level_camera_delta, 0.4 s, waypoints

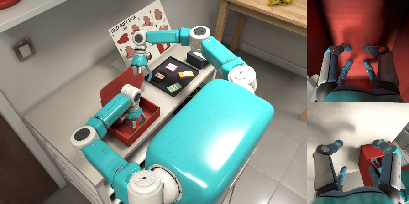R -95 923 935, -8 88 -47, 12 -46 -88, 90, tips 0 -52 123, 52 0 123, 0 52 123, -52 0 123. L -112 1006 715, 0 100 0, -100 0 -9, 44, tips 0 29 123, 29 0 123, 0 -28 123, -28 0 123. Base. Camera 1901, -1 76 64, 100 2 0

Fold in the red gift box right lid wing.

R517500475500500500501t500500500i500500500m500500500r500500500 L500509499499500499501t500500500i500500501m500499501r499500500 B500500500
